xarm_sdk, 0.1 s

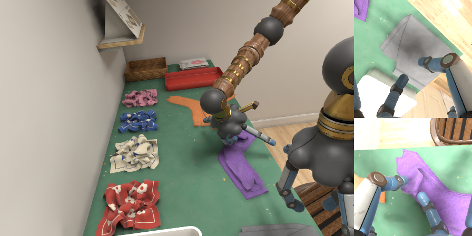R 525 -118 69, -42 -45 -79, 55 57 -62, 33, tips 0 -26 179, 146 0 158, 0 26 179, -146 0 157. L 517 361 229, 0 0 -100, -99 10 0, 35, tips 0 28 179, 146 0 157, 0 -27 178, -143 0 160. Base. Camera 769 649 644, -1 -85 -52, -99 7 -10
right.set_servo_cartesian([525.4, -117.6, 68.6, -142.0, 0.2, 136.2])
right.set_gripper_position(142)
right.move_thumb(0.0, -26.0, 179.1)
right.move_index(145.7, 0.0, 157.7)
right.move_middle(0.0, 26.3, 179.1)
right.move_ring(-146.3, 0.0, 157.3)
left.set_servo_cartesian([517.1, 360.7, 228.8, -179.8, -0.1, -95.9])
left.set_gripper_position(154)
left.move_thumb(0.0, 27.5, 179.0)
left.move_index(146.2, 0.0, 157.4)
left.move_middle(-0.2, -27.4, 178.4)
left.move_ring(-142.9, 0.2, 160.4)
base.move(0.0, 0.0, 0.0)

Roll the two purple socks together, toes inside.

right.set_servo_cartesian([523.1, -120.4, 68.9, -143.4, 0.0, 136.2])
right.move_thumb(0.0, -26.0, 179.5)
right.move_index(146.3, 0.0, 157.9)
right.move_middle(0.0, 26.5, 178.8)
right.move_ring(-146.4, 0.0, 157.6)
left.set_servo_cartesian([517.3, 360.9, 228.7, -179.8, -0.2, -95.9])
left.move_thumb(0.0, 27.8, 178.3)
left.move_index(146.4, 0.0, 157.6)
left.move_middle(-0.3, -27.3, 178.5)
left.move_ring(-146.4, 0.2, 156.9)
